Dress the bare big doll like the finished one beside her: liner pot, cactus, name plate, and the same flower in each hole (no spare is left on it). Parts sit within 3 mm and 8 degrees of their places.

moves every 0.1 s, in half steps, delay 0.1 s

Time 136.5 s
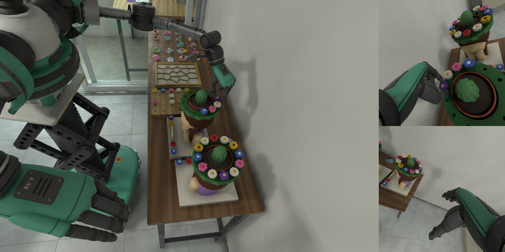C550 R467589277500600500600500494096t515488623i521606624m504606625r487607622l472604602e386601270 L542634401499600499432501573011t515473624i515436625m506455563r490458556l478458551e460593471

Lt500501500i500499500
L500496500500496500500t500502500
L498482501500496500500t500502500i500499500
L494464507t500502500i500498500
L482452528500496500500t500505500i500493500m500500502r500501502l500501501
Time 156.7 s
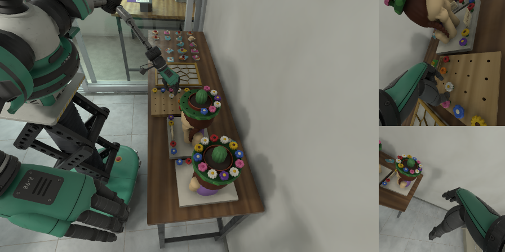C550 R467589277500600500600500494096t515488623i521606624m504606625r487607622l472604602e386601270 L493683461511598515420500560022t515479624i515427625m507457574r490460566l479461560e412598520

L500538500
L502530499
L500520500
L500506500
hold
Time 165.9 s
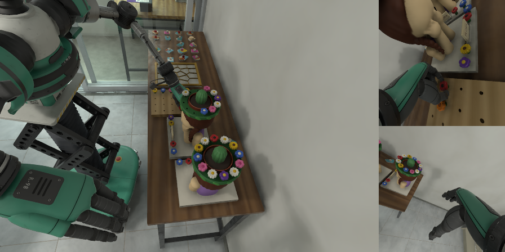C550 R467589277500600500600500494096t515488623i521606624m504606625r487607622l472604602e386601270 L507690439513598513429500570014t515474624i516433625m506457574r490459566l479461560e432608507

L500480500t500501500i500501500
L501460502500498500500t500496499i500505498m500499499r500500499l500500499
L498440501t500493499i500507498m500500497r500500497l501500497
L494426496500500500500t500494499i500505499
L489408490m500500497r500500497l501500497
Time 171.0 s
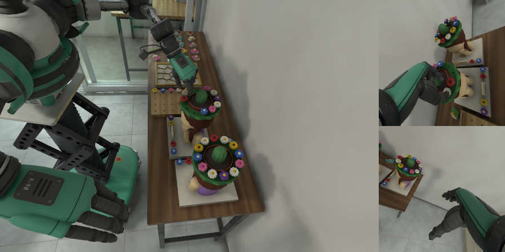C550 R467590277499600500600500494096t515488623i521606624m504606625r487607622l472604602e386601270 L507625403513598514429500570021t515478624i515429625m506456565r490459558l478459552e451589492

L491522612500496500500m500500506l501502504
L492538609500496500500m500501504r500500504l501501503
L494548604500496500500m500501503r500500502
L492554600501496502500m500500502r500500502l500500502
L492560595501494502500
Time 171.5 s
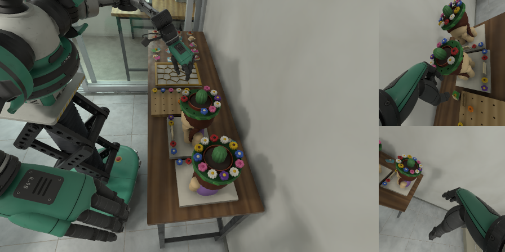C550 R467589277500600500600500494096t515488623i521606624m504606625r487607622l472604602e386601270 L505630430514598514427500568022t515479624i515428625m506457573r490460565l479461558e434591510

L493566593500494500500l500500501
L494572590500494500500
L495576588500494500500
L495580581
L495584577500496500500
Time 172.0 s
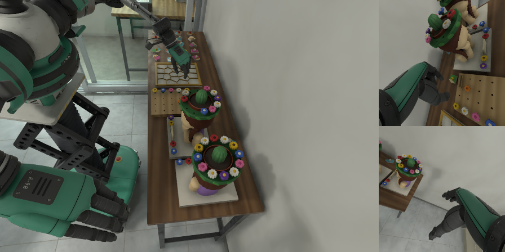C550 R467589277500600500600500494096t515488623i521606624m504606625r487607622l472604602e386601270 L503648453512598514423500564022t515479624i515428625m506456574r490460566l478461559e418591519

L495588572500494500500
L496592565
L498596554500496500500
L499594542500496500500e509512496
L498576525e513512494
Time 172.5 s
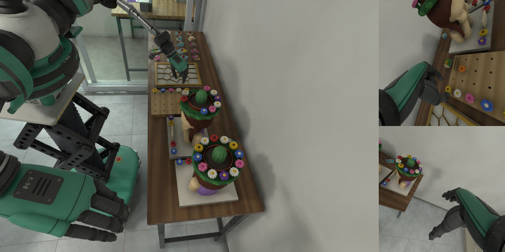C550 R467589277500600500600500494096t515488623i521606624m504606625r487607622l472604602e386601270 L503671471512598515421500561022t515479624i515428625m506456574r490460566l478461559e412593521

L499552513
L497528503
L500510500
hold
hold
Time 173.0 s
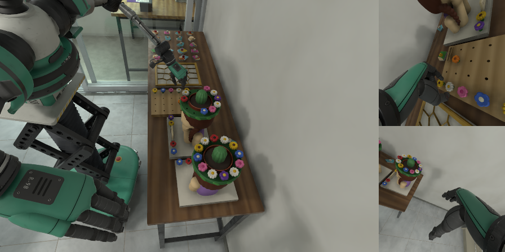C550 R467589277500600500600500494096t515488623i521606624m504606625r487607622l472604602e386601270 L502683474511598515420500560022t515479624i515428625m506456574r490460566l478461559e414596520

L500514500
L500528500
L500536500
L500532500
L500520500
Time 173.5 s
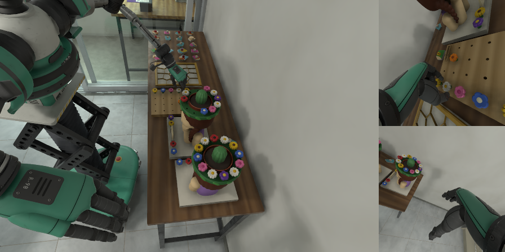C550 R467589277500600500600500494096t515488623i521606624m504606625r487607622l472604602e386601270 L503688474511598515420500560022t515479624i515428625m506456574r490460566l478461559e416598519

hold
hold
hold
L498500501500498500500t500495500i499505500
L500500500500494500500
L500500500500494500500t500495500i500505500
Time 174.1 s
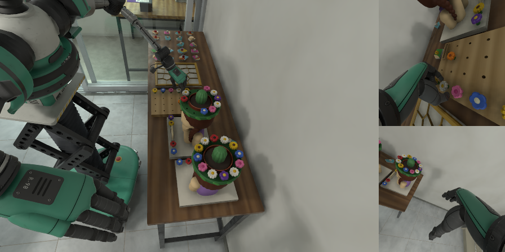C550 R467589277500600500600500494096t515488623i521606624m504606625r487607622l472604602e386601270 L503690474511598515420500560020t515478624i515429626m506456574r490460566l478461559e416599518

L501500497500494500500t500496500i500506500
Lt500496500
L500496500500496500500t500498499i500503499
L500480500t501492498i502508498m500500498r500500498l500499499
L500462500t501487496i502513496m500500497r500500497l501500497
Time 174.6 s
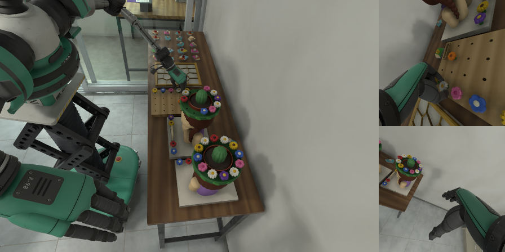C550 R467589277500600500600500494096t515488623i521606624m504606625r487607622l472604602e386601270 L503690474511598515417500556013t515473625i515434626m506456574r490460566l478461559e416599518

L502444495t501486496i502513496m500500497l501499497
L502432490500498500500t501485497i502514496m500500497r500500497
L505420472m500500497r500500497l501499498
L506408456500498500500m500500497r500500497l500500498
L507406442500496500500t501486496m500500497r500500497l500500498
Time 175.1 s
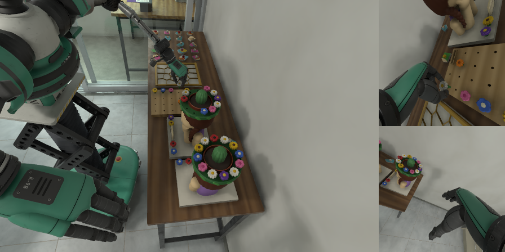C550 R467589277500600500600500494096t515488623i521606624m504606625r487607622l472604602e386601270 L503676472511598515416500555011t515472624i516435625m506456570r490460562l479460556e413595520

L510406439
L512410433500494500500m500500497r500499497l500499498
L510412430500494500500
L509416428500494500500m500500497l500499498e545494482
L510418425500492500500r499499499
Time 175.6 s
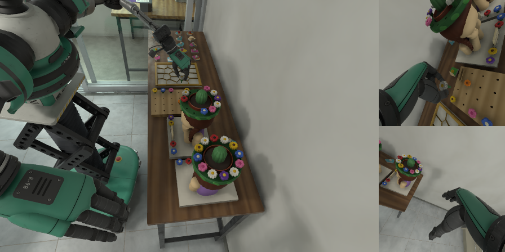C550 R467589277500600500600500494096t515488623i521606624m504606625r487607622l472604602e386601270 L505652456510598516414501551011t515472624i516435626m507456565r491459558l479459552e418593519

L511420421500492500500
L509422417501492502500t502487496m500499499r499499499l500499499
L511426416501490502500
L511430412500490500500
L509436408500490500500
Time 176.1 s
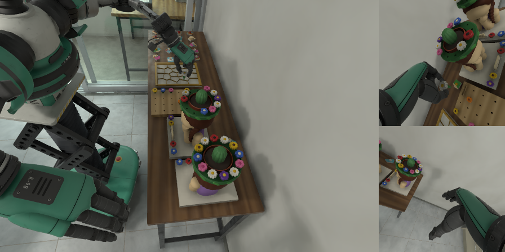C550 R467589277500600500600500494096t515488623i521606624m504606625r487607622l472604602e386601270 L507632436509598517411500545011t515472624i516435626m507455563r490458556l478458551e434592510

L508440406500490500500e574480425
L510448401500490500500e571476418
L509458397500490500500e565478410
L509476393500490500500e558486404
L507492394499490498500e550492401
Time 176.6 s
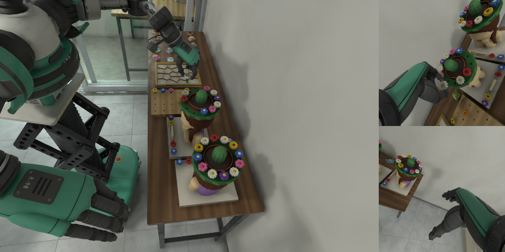C550 R467589277500600500600500494096t515488623i521606624m504606625r487607622l472604602e386601270 L509618411506598518407499537012t516472624i516435626m507455563r490458556l478458551e453588490

L505522404499492498500e537504411
L503542420499492498500
L502550451
L501546478500496500500
L500526496
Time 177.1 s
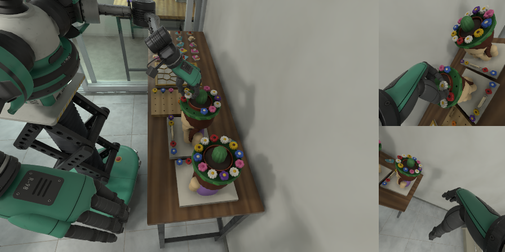C550 R467589277500600500600500494096t515488623i521606624m504606625r487607622l472604602e386601270 L511624389505598518405500530012t516472624i516435626m507455563r490458556l478458551e461589470

L500510500
hold
hold
hold
L500502500
L500506500
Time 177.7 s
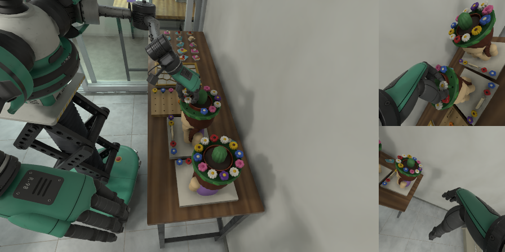C550 R467589277500600500600500494096t515488623i521606624m504606625r487607622l472604602e386601270 L511627389505598518404500529012t516472624i516435626m507455563r490458556l478458551e461591469

L500510500
L500510500
L500510500
L498510501
L498510501
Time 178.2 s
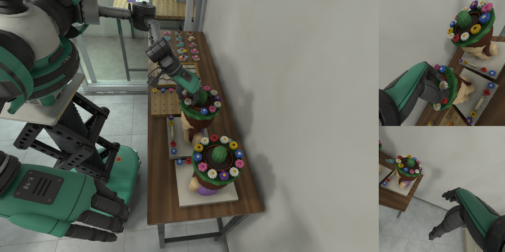C550 R467589277500600500600500494096t515488623i521606624m504606625r487607622l472604602e386601270 L511629388505598518404500529012t516472624i516435626m507455563r490458556l478458551e461592469

L500510500
L500510500
L500510500
L500510500
L500510500
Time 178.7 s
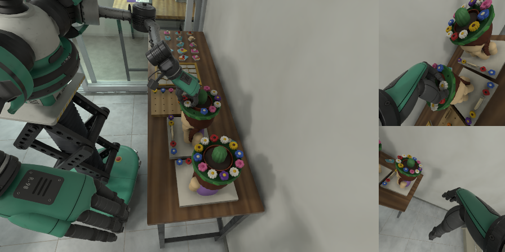C550 R467589277500600500600500494096t515488623i521606624m504606625r487607622l472604602e386601270 L511632388505598518404500529012t516472624i516435626m507455563r490458556l478458551e461593469

hold
L498502501
hold
hold
L500500500500502500500t500490498i501511497r500499500
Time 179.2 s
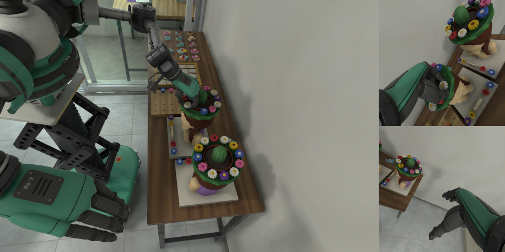C550 R467589277500600500600500494096t515488623i521606624m504606625r487607622l472604602e386601270 L511634388505598518404500529011t516472624i516435626m507455563r490458556l478458551e461594469

L500500500500504500500t500497499i500504499
L500500500500506500500t500501500i500499500r500501500
L498496501500506500500t500501500i500498500r500501500
L499476503t500501500i500498500
L497456508t500502500i500498500e501476508
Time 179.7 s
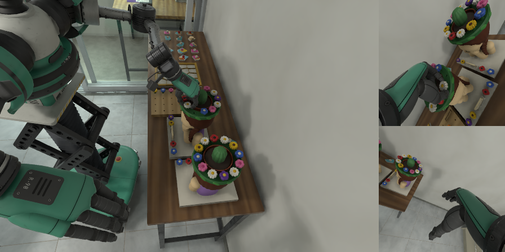C550 R467589277500600500600500494096t515488623i521606624m504606625r487607622l472604602e386601270 L511634388506598518405500532014t515473624i515433626m507455563r490459556l478458551e461594470

L488442527498502501500t500505500i500495500m500501502r500500501l500501501
L478444554498504501500m500501505r500501504l501503503
L473462582498506501500m500502507l500501504
L471486603496508502500m500501507r500501507l501502504
L477512611496510502500m500500506l501501505
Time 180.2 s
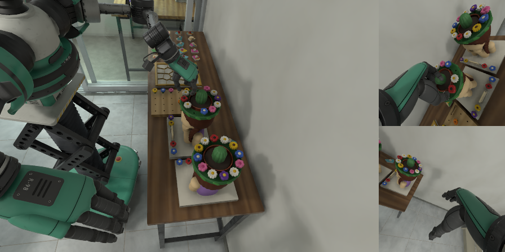C550 R467589277500600500600500494096t515488623i521606624m504606625r487607622l472604602e386601270 L507622398507598517406500535021t515478624i515428626m507456568r490460559l478460553e458589480

L484528610496510502500r500500504l501501504e428508604
L490542605497512503500r500500502e422506594
L495548601495512504500r500500502l500500502
L500554598495514504500m500500501r500500501
L501562596495516504500
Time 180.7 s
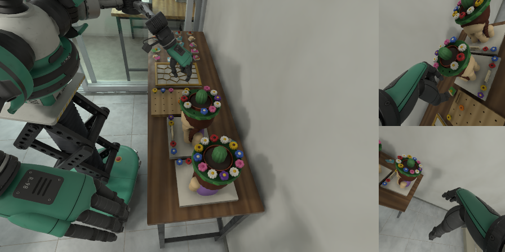C550 R467589277500600500600500494096t515488623i521606624m504606625r487607622l472604602e386601270 L504629425507599513410500544021t515479624i515427626m507457573r490460566l479461559e439592505

L507566593495516502500
L510570590493516503500
L513572588494516505500
L516574585494516505500
L518578580495518502500
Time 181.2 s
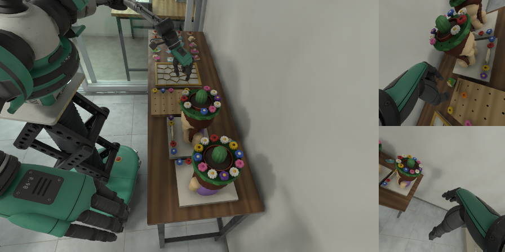C550 R467589277500600500600500494096t515488623i521606624m504606625r487607622l472604602e386601270 L505646448504600507417500556021t515479624i515427626m507457574r490460566l479461560e422593517

L519582577495518502500
L520584574495516504500
L521584572495516504500
L521586563497514503500
L519582553496512502500e525530482
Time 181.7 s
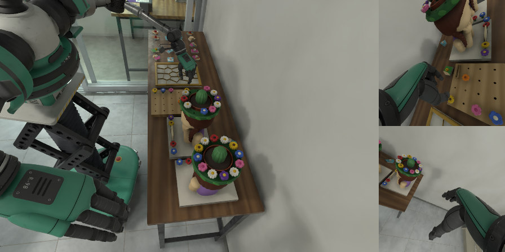C550 R467589277500600500600500494096t515488623i521606624m504606625r487607622l472604602e386601270 L511667467501600501427500568021t515479624i515427626m507457574r490460566l479461560e420597517

L514568535498510501500
L510548522500506500500
L503526507500504500500
L501508502
hold
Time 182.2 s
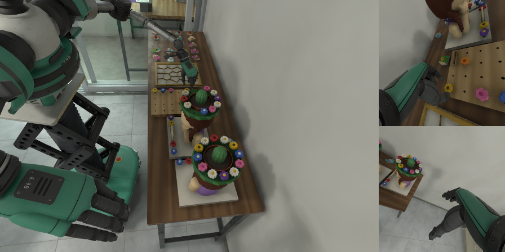C550 R467589277499600500600500494096t515488623i521606624m504606625r487607622l472604602e386601270 L514683476499600499432501573021t515479624i515427626m507457574r490460566l479461560e424603513

hold
L500514500
L499530503
L498538501
L500532500
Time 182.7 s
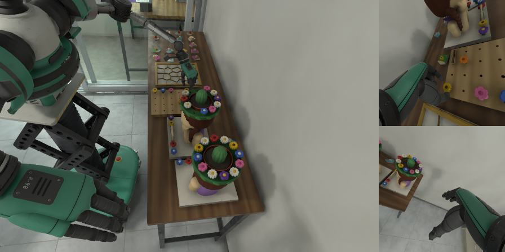C550 R467589277500600500600500494096t515488623i521606624m504606625r487607622l472604602e386601270 L514686476500600499432501573021t515479624i515427626m507457574r490460566l479461560e425605513

L500518500
L500506500
hold
hold
L500500500500502500500t500495500i500506500
L500500500500504500500
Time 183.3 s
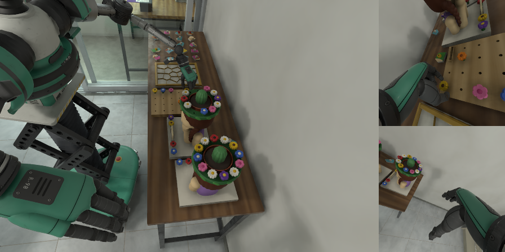C550 R467589277500600500600500494096t515488623i521606624m504606625r487607622l472604602e386601270 L514690476500600499432501573021t515478624i515428626m507457574r490460566l479461560e426607511

L500500500500504500500i500506500
L500500500500504500500t500496500i500505500
L499500498500506500500
L499496498t500499500i500503499
L500480500t500494498i501508497m500500498r500500499l500499499
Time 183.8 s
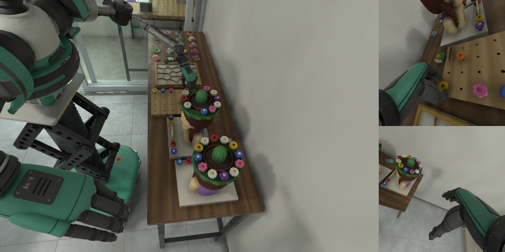C550 R467589277500600500600500494096t515488623i521606624m504606625r487607622l472604602e386601270 L514690476500600499435501576013t515473625i515434626m507457574r490460566l479461560e426607511

L502462499t501488497i502513496m500500497r500500497l501500497
L501442497500502500500t501485496i502514496m500500497l501500497
L499430492m500500497r500500497l501499497
L497416479500504500500m500500497r500500497l501499497
L497406464m500500497r500500497e495462513
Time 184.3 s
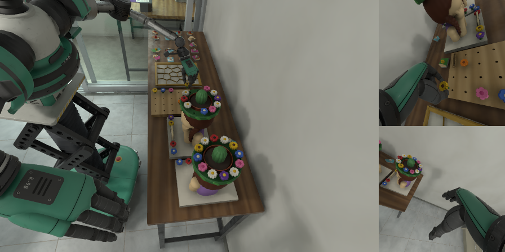C550 R467589277500600500600500494096t515488623i521606624m504606625r487607622l472604602e386601270 L514677475500600499436501577011t516473624i515436625m507456570r490460562l479460556e424603514

L496402451501506502500m500500497r500500497l500500498e500462509
L494404443501508502500
L494408437498510501500m500500497r500499497l500500498
L497410434498512501500
L497414429500514500500m500500497l500499498
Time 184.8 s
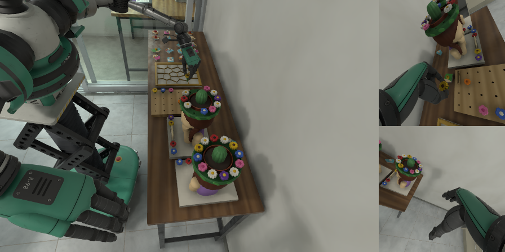C550 R467589277500600500600500494096t515488623i521606624m504606625r487607622l472604602e386601270 L512653461500600499441501581011t516473624i515436625m507456566r490460558l479460553e424595516

L497418425500514500500
L497418420500514500500m500499498r500499499
L498422418500516500500
L499426415498518501500e551484466
L500430412498520501500r499499499l500499500e555482460
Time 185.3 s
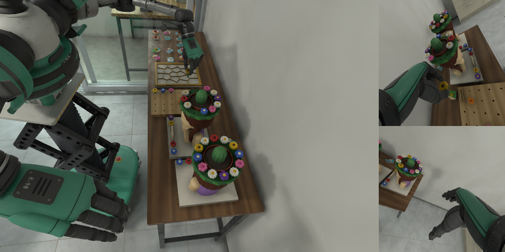C550 R467589277500600500600500494096t515488623i521606624m504606625r487607622l472604602e386601270 L512633442500600500453500588012t516473624i515436625m507455563r490459557l478459551e432592511

L501434410500520500500e555482456
L502438407500520500500e556484449
L502444403500522500500e558484439
L505450399500522500500e558484430
L508462396500520500500e554484425
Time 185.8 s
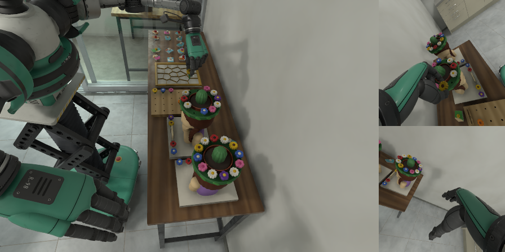C550 R467589277500600500600500494096t515488623i521606624m504606625r487607622l472604602e386601270 L512617418499600500470500595012t516473624i515436625m507455563r490458556l478458551e446588499

L512476394500520500500e551490418
L515496392500520500500e546496412
L520516397499520498500e542502407
L520544412499518498500e529512419
L520562432497516499500
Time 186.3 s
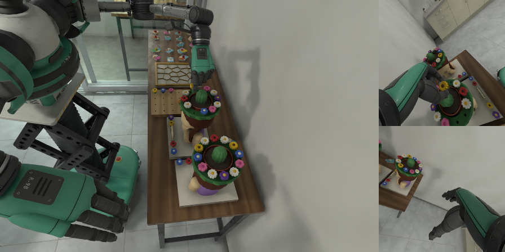C550 R467589277499600500600500494096t515488623i521606624m504606625r487607622l472604602e386601270 L515615391499600500488500599012t516473624i515436625m507455563r490458556l478458551e459586477

L514564459497510499500
L507550482499506498500
L503528497
hold
L500500500500500500500
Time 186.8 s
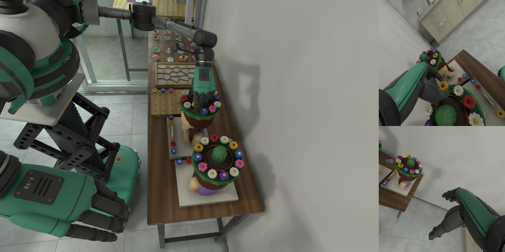C550 R467589277500600500600500494096t515488623i521606624m504606625r487607622l472604602e386601270 L518627383500600500495500600012t516473624i515436625m507455563r490458556l478458551e462591466

hold
hold
hold
L498502501
L498506501
L498510501
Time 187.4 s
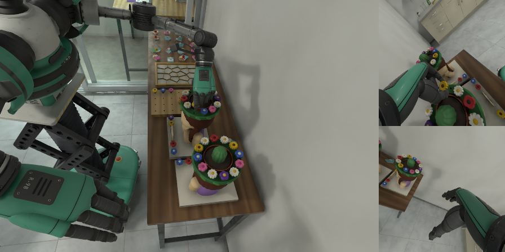C550 R467589277500600500600500494096t515488623i521606624m504606625r487607622l472604602e386601270 L518627383499600500495500600012t516473624i515436625m507455563r490458556l478458551e462591466

L500510500
L500510500
L500510500
L498510501
L498510501
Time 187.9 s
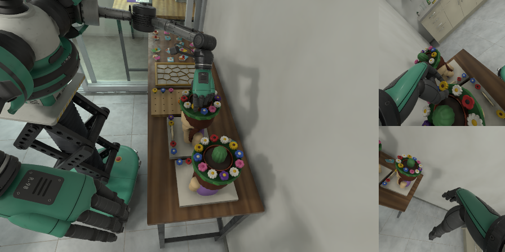C550 R467589277500600500600500494096t515488623i521606624m504606625r487607622l472604602e386601270 L518630383499600500495500600012t516473624i515436625m507455563r490458556l478458551e462592466

L500508500
L500510500
L500510500
L500510500
hold
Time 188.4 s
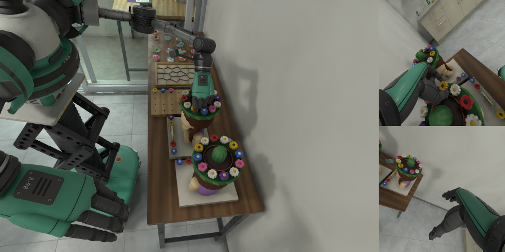C550 R467589277500600500600500494096t515488623i521606624m504606625r487607622l472604602e386601270 L518632383499600500495500600012t516473624i515436625m507455563r490458556l478458551e461594466

hold
hold
L500498500500498500500t500489497i501510497r500499500
L500498500500496500500t500496499i500503499r500499500
L500500500500496500500t500501500i500499500r500501500
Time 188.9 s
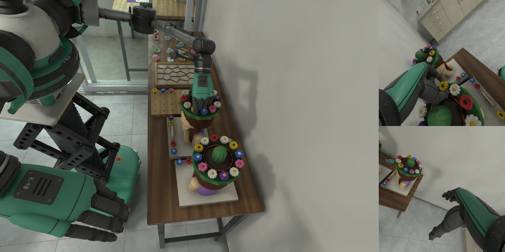C550 R467589277500600500600500494096t515488623i521606624m504606625r487607622l472604602e386601270 L518633383499600500494500600012t515473624i515436625m507455563r490457556l478458551e461594466

L498496501500496500500t500501500i500499500r500501500
L496480502t500502500i500499500
L494458507500498500500t500502500i500498500
L480448524500496500500t500505500i500494500m500500502r500500501l500501501e494474536
L462450548500494500500t500504500m500501506r500502503l500500503
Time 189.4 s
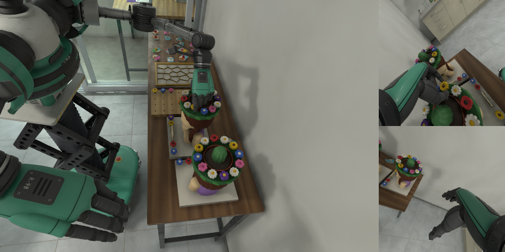C550 R467589277499600500600500494096t515488623i521606624m504606625r487607622l472604602e386601270 L517628384499600500491500600016t515476624i515433625m507455563r490458556l478458551e461592468

L446468570500492500500t500502500r500501506l500501504
L437486585499488503500m499500506r500501504
L435506590499486503500m499500506r500500503l501503504
L437518590501484502500r500500502l501502503
L442528590501482502500r500500502l501501503e428502594
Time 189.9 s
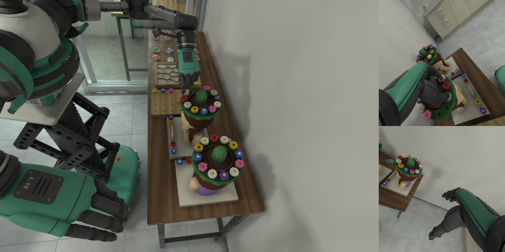C550 R467589277500600500600500494096t515488623i521606624m504606625r487607622l472604602e386601270 L503623403500600499482501598021t515478624i515428625m506457572r490460562l478461557e452591490

L443536589501480502500r500500502
L445542588501478502500m500500501r500500502l500500502
L447548587501476502500r500500502
L452550587500474500500
L453554585500474500500
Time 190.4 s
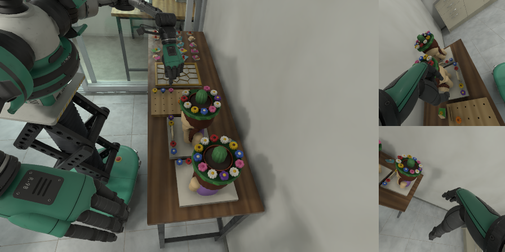C550 R467589277500600500600500494096t515488623i521606624m504606625r487607622l472604602e386601270 L489634426500600500463500593021t515478624i515427625m506457574r490460566l478461560e432591512

L455558581501472502500
L457562581501470502500
L461566579501470502500
L463568578500470500500
L464572577500470500500
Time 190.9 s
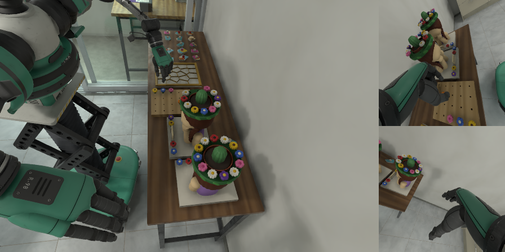C550 R467589277500600500600500494096t515488623i521606624m504606625r487607622l472604602e386601270 L478649446499600499440500580021t515478624i515427625m506457574r490460566l478461560e407587523

L465574575500470500500
L468578569501470502500
L472582565501472502500
L478584558502474499500
L481582550502478499500
